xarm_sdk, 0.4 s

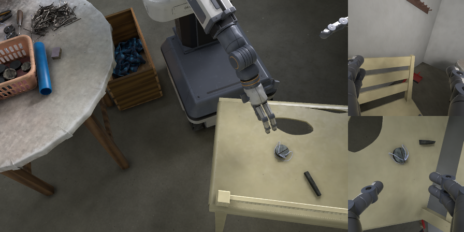R 572 -47 566, 60 14 -79, 80 -6 59, 73, tips 0 -46 146, 12 45 147, -12 44 147. L 627 90 930, 56 -83 -4, -82 -56 14, 126, tips 0 75 145, 12 -74 147, -12 -74 147. Camera 952 -384 1487, -49 5 -87, 31 95 -12
right.set_servo_cartesian([571.9, -46.6, 565.6, 143.1, -8.7, 91.9])
right.set_gripper_position(492)
right.move_thumb(0.0, -45.6, 145.6)
right.move_index(11.5, 44.6, 146.7)
right.move_middle(-11.5, 44.5, 146.6)
left.set_servo_cartesian([626.9, 89.9, 929.9, 105.9, -81.8, 18.4])
left.set_gripper_position(850)
left.move_thumb(0.0, 75.2, 145.4)
left.move_index(11.5, -74.1, 146.5)
left.move_middle(-11.5, -74.1, 146.5)

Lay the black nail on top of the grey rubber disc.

right.set_servo_cartesian([570.9, -45.8, 564.5, 143.2, -8.7, 91.8])
right.set_gripper_position(489)
right.move_index(11.5, 43.9, 146.3)
right.move_middle(-11.5, 43.9, 146.2)
left.set_servo_cartesian([626.9, 89.9, 929.9, 106.0, -81.8, 18.3])
